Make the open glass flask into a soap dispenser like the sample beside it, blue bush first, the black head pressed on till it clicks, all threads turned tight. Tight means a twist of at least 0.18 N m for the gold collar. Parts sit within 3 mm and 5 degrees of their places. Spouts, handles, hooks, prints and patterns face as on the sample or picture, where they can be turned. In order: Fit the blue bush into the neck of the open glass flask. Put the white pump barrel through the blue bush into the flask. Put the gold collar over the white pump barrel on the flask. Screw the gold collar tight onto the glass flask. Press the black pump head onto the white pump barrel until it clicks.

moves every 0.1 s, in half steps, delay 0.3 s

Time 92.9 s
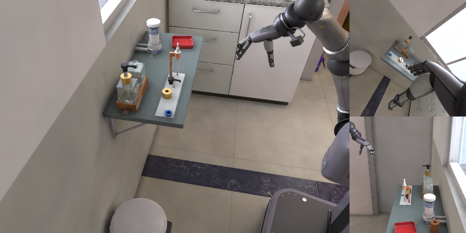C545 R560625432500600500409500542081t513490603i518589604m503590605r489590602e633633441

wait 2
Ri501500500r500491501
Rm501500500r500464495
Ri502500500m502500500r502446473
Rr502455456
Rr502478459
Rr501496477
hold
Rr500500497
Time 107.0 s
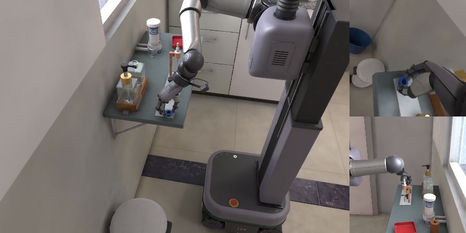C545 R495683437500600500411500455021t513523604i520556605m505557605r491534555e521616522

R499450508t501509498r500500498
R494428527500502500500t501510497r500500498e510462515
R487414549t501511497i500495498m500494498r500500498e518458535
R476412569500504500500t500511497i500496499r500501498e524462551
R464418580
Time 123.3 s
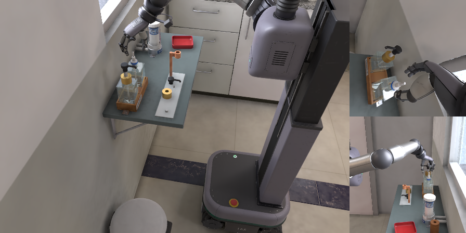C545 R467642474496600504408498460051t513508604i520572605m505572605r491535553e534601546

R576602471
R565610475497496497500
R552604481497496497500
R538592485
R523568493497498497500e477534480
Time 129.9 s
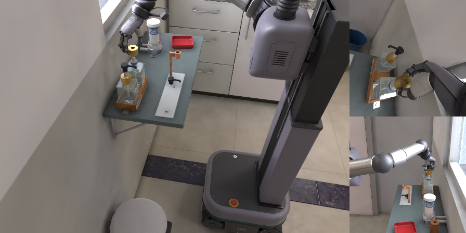C545 R463643476502600499420500440030t512518604i520560605m505561605r491536547e533606547

R503522503
R503520503
R503518503
R503512503
hold
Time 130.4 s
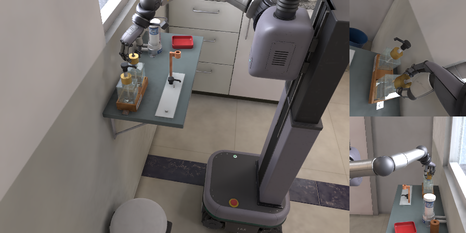C545 R463652476502600498420501440030t513518604i520560605m505561605r491536547e533609548

Rm499494499
hold
hold
R501504502500524500500
R501504502500554497500
R501504502500590497500e487456458
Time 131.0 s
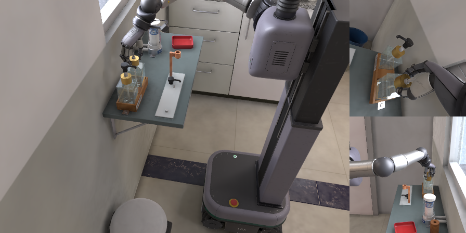C545 R463654476502600498420500440030t513518604i521560606m505561605r491536547e533610548

R501504502503616497500
R501504502503632497500
R500504503504638499500
R501504504504640499500
R501504504504640499500e460500370
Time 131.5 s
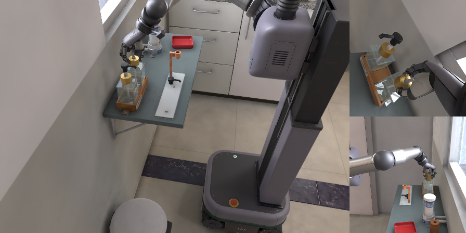C545 R463654476503600498401503489030t513518604i521560605m505561606r491536547e532604544

R501504504504640499500
R503504503503636497500
R504504502503618497500
R504504502503594497500e489530390
R504504502502558499500
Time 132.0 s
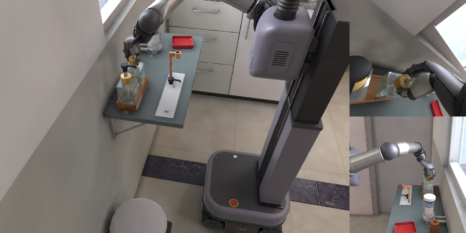C545 R463654476502600498440503580030t513518604i521560605m505561606r491536547e525599522

hold
hold
hold
hold
R503504503500498500500t501511498i499495499m500495499
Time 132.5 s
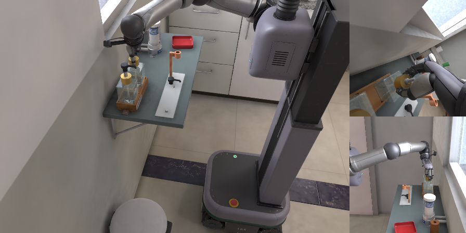C545 R463655476502600498489502599030t513518604i521560605m505561606r491536547e522604505

R504504505500496500500t500504500i500498500m500498500
R504502505500492500500t500499500i500501500m500501500
R504502505500482500500t500498500i500502500m500502500
R503502503498450501500t500497500i500504500m500504500
R503502503497414503500t500496500i500505500m500505500
R504500505497390503500t500493500i500507500m500506500r500499504
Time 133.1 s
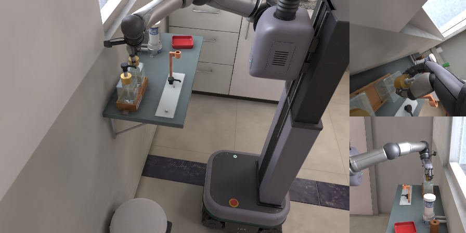C545 R463655476502600498488502599031t513517605i521560606m505561606r491536547e522604506

R505498503497382503500t500496500
R504500502497380503500i499503500r500499504
R503500500497380503500r500499505
R504500502497380503500
R504498502497380503500r500499504
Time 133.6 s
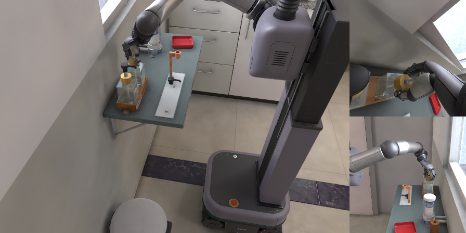C545 R463655476502600498434503575045t513510605i521568606m505568606r492535549e526598521

R503500503497380503500
R503502503497382503500
R501500502497394503500
R500500503497412503500
R500500503500444503500
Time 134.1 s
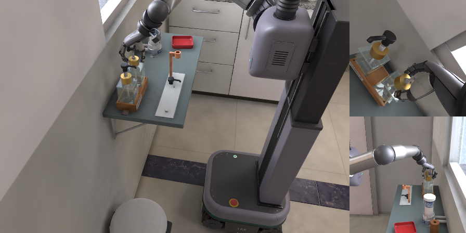C545 R463654476502600498400502494046t513510605i520568606m505569606r492534555e532600541

hold
hold
hold
hold
Rt500508500i500492500m501491500
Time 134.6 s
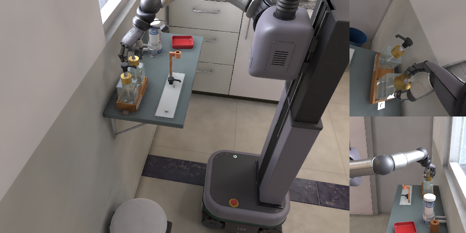C545 R463654476502600498420500440046t513510605i520568606m505569606r492534555e533608548

Rt500512500i500488500m501488500
Rt500503500i500497500m501497500
Rt500506499i500498499m500497498r500500499
Rt501511498i499496499m500495498r500500498
Rt501515496i499493498m499493497
R503500503500514500500t501514497r500500497
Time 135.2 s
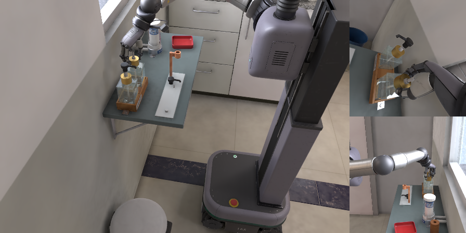C545 R463654476502600498420500440034t513515605i520562606m506562606r492534555e533608548

R501500502499538498500t501514497i500492499m500492498
R503500500500570497500m500492498r500500498
R503502500503598497500r500500498e485450444
R503502503503620497500r500500498
R501502502502632499500
R503502503503638500500r500501498
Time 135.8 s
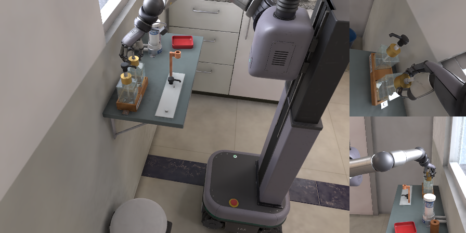C545 R463654476503600498407502463030t512518604i521560605m506561605r492534551e533604546

R501502502504640499500
R503502503503640497500
R503502503503638497500r500501498
R503502503502628499500
R504502502503608497500
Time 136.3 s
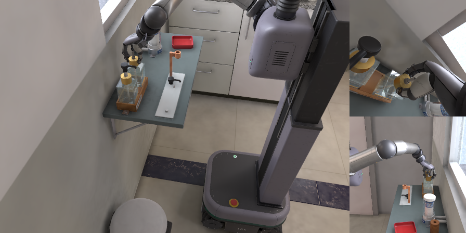C545 R463655476502600498418503557030t512517604i521560605m505560605r492535549e528596528

R504502502502578499500
R504500502502542499500
hold
R504500505500504500500
hold
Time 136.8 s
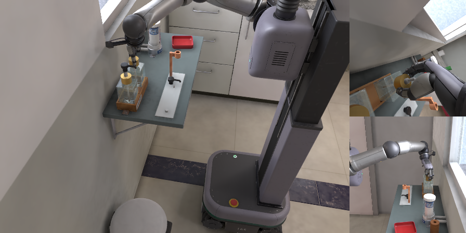C545 R463655476502600498486502599030t512517604i521560605m505561605r492535547e523601506

hold
R503502503500498500500t502508498i499497499m500496499
R503502503498494501500t500501500i500499500m500499500
R503502503498490501500t500499500i500501500m500501500
R504500502498480501500t500498500i500503500m500503500
R503500503498450501500t500497500i500504500m500504500
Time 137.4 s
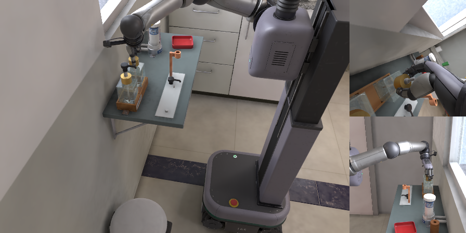C545 R463655476502600498490502599030t512517604i521560605m505561605r492535547e523603504

R503500503498416501500t500494500i500508500m500507500r500499502
R504500505497390503500t501495500r500499504
R505500503497382503500r500499506
R505502503497380503500
R504502502497380503500i499500500r500499504
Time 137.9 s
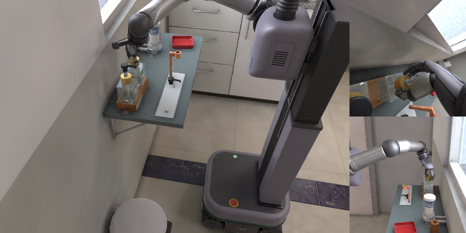C545 R463655476502600498456503590042t512512605i521566606m505566605r492535548e524599511

R504502502497380503500r500500503e520518586
R504500502497380503500
R503500503497380503500
R501500502497382503500
R500502503497394503500
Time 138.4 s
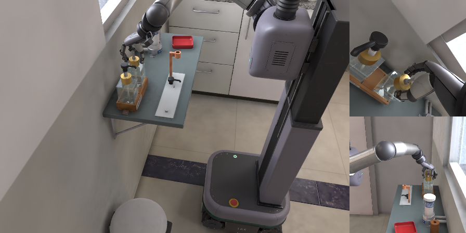C545 R463655476502600498402503521047t513510604i520569605m505569605r492534554e530596533

R500502503498414504500
R501502504498446504500
R503500503
R504500502500490500500
R501500502500498500500
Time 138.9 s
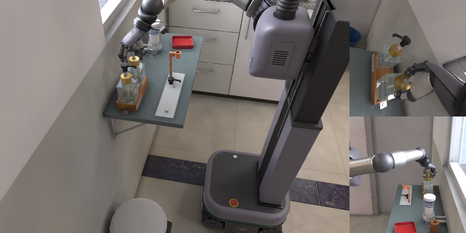C545 R463655476502600498416501446047t513510604i520569605m505569605r492534555e533605547

R501502502
Rt500504500i500496500m500496500
Rt500512500i500488500m500488500
Rt500504500i500498500m500498500
Rt500502500i500498500m500498500
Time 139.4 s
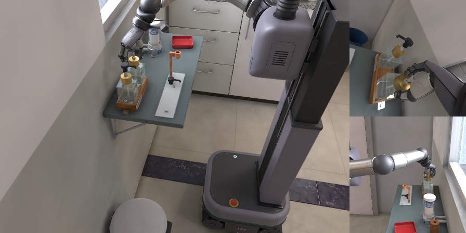C545 R463655476502600498420500440046t513510604i520569605m505569605r492534555e533607548

Ri500498500m500499500
Rt500506499i500494499m500494499
Rt501512498i500492499m500492498r500500497
Rt501513497i499493498
R503500503500504500500t501512498
R503500503500524500500t501513498i499493499m500494499r500500498
R503500503502552499500r500500498
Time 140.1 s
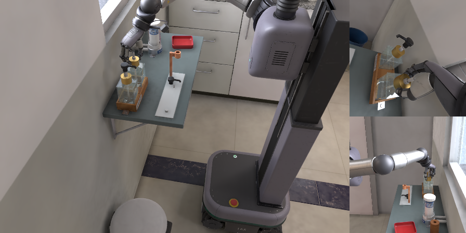C545 R463655476502600498420500440031t513516604i520560605m506560605r492534554e533607548

R504500502503586497500i499492499r500500498e490452455
R504502502503610497500t501513497m499493498r500500498
R503502500502628499500t501514497r500500498
R501502502502636499500r500501498
R503502503503638497500t502514497i499492498r500501498
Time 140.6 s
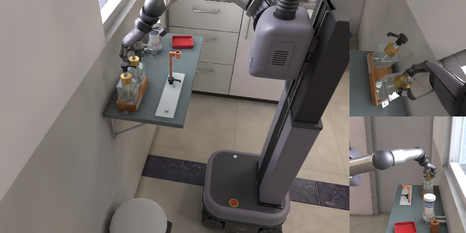C545 R463655476503600498405502470031t512517604i520560606m506560605r492534550e533603545

R503502503503640497500
R503502503503640497500
R503502503504636499500r500501499
R504502502503618497500
R506502500503596497500
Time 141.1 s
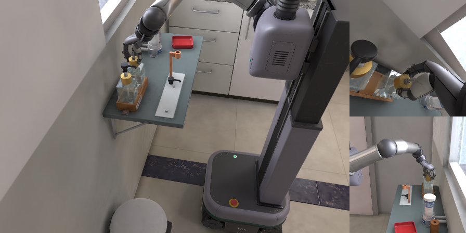C545 R463655476502600497424503565030t512517604i520559605m505560605r492535548e528595526

R504502502502560499500
hold
hold
hold
hold
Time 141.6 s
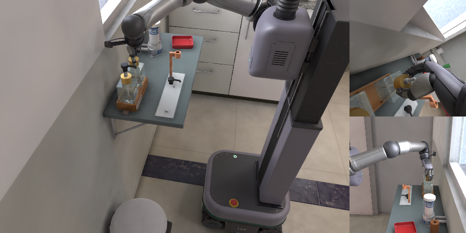C545 R463655476502600498488502599030t512517604i520559605m505560605r492536547e523602505

Rt503512498i499494499m500495498
R504500502500496500500t501504500i500498500m500498500
R504500502498492501500t500499500i500501500m500501500
R503502503498480501500t500498500i500502500m500502500
R503502503498450501500t500497500i500503500m500503500
R503502503498414501500t500496500i500504500m500504500
R504500505497390503500t500494500i500507500m500507500r500499503
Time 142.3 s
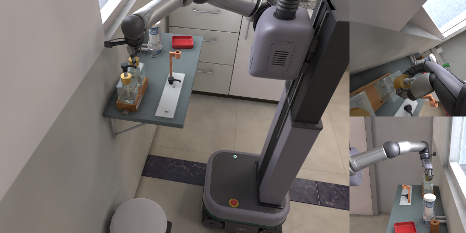C545 R463655476502600498487502599033t512515605i520561606m505561606r492536547e523602505

R504500505497382503500t501496500r500498505
R504500502497380503500t501498500r500498506
R503500500497380503500r500499505
R503500500497380503500r500500504e521518588
R503500503497380503500
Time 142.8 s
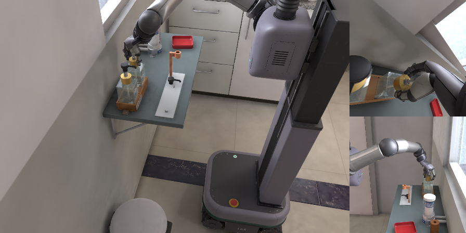C545 R463655476502600498427503569046t512510605i520568606m505568605r492535550e526595520

R503502503497380503500
R503502503497382503500
R503502503497394503500
R503500503498414504500
R500500503500446503500
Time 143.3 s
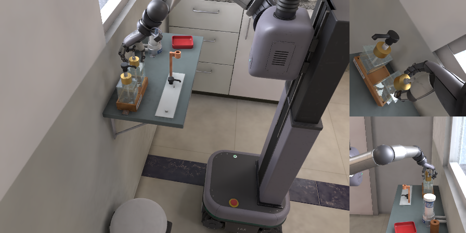C545 R463655476502600498401502485047t512510605i520568606m505569605r492534555e532599541

R501500502498472501500
hold
R503502503500498500500
hold
Rt500504500i500496500m501496500
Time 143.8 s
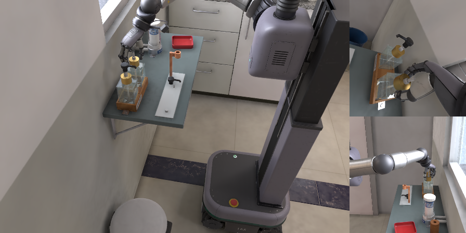C545 R463655476502600498420500440047t512510605i520568606m505569605r492534555e533607548

Rt500512500i500488500m501488500
Rt500509500i500491500m500491500
Rt501505499i500498499m500498499
Rt501509498i499497499m500497498r500500498
Rt501515497i499494499m500495498
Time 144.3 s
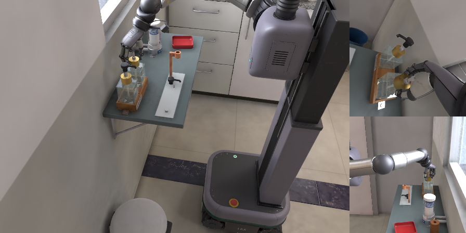C545 R463655476502600498420500440034t512515605i520562606m506562606r492534555e533607548

R501500502500504500500t501513498i499493499r500500498
R503500500500526500500t501513497i499492498m500493498r500500498
R503500500502552499500t501513497i499491498r500500498
R503502500502586499500r500500498e490450453
R501500502503610497500t502514497i499493499r500500498
R501500502502628499500
R501500502502636499500r500500498
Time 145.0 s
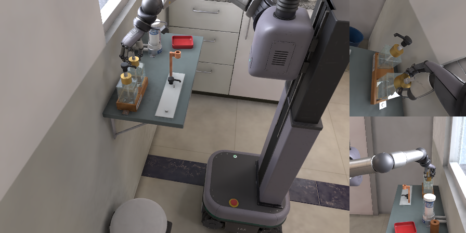C545 R463655476502600498413501451030t512518604i520561605m506561605r492534552e533605547

R501500502503638500500
R503502503504640499500
R503502503505640496500t503514497m499494499r500501498
R504502502503638497500
R504502502503620497500
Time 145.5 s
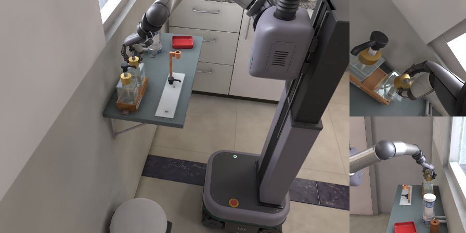C545 R463655476502600497408503538030t511518604i520561605m506561605r492534550e530595531

R504502502503596497500
R504502502502558499500r500501499
R505502503500528500500
hold
hold
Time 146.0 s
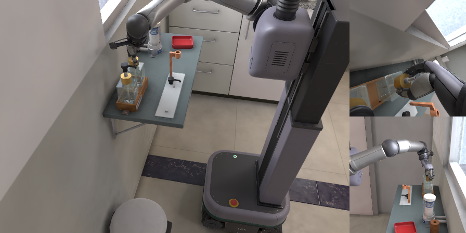C545 R463655476502600498478502597030t512518604i520561605m505560605r492535548e524600507

hold
R503500503500498500500t502512498i499494499m500495499
R503500503500496500500t501504500i500498500m500498500
R503500503500490500500t500499500i500501500m500501500
R503502503498480501500t500498500i500502500m500502500
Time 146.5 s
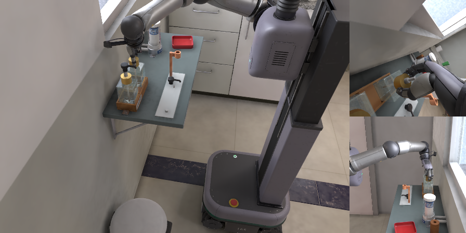C545 R463655476502600498490502599030t512518604i520561605m505560605r492536547e523602504

R503502503498450501500t500497500i500503500m500504500
R503502503498416501500t500496500i500504500m500504500
R503500503497390503500t500494500i500506500m500506500r500499503e516470579
R505500503497380503500t501496500r500498505
R505500503497380503500m501503500r500498506
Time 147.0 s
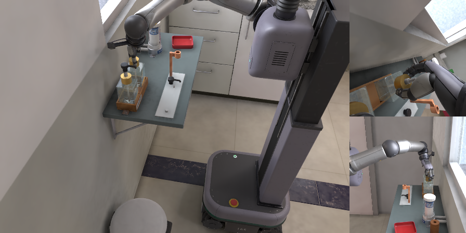C545 R463655476502600498472502596036t512515605i520563605m505563605r492536547e524600507

R504500502497380503500r500499505
R503500500497380503500r500500504
R503502503497380503500
R503502503497380503500
R503502503497382503500
